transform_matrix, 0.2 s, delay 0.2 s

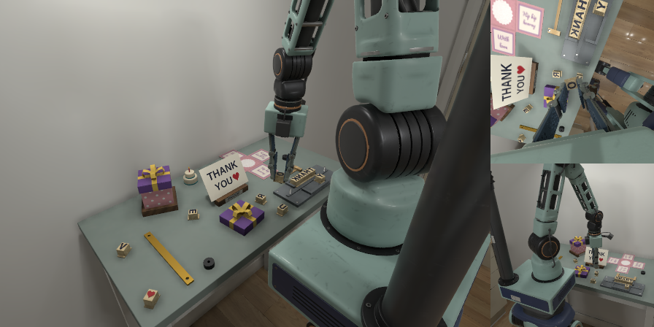R 314 -119 946, 6 2 -100, -85 -52 -6, 23. Base. Camera -98 383 1358, 63 -58 -51, -69 -73 -3
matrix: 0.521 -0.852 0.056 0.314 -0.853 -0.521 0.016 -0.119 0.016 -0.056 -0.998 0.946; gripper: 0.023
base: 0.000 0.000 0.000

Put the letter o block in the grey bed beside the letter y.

matrix: 0.164 -0.983 0.079 0.305 -0.986 -0.164 0.005 -0.229 0.008 -0.079 -0.997 0.926; gripper: 0.000
